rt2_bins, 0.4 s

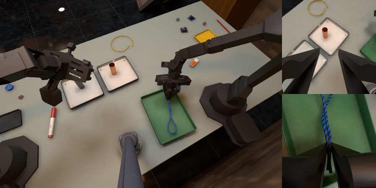R 143 -215 845, -39 28 -88, 13 96 25, 6. L 245 72 1049, 46 -39 -80, -66 -75 -1, 30. Camera -99 -18 1448, 43 -13 -89, -28 -96 0

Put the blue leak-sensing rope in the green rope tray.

0 129 128 114 128 129 129 249 128 128 128 128 128 128 140
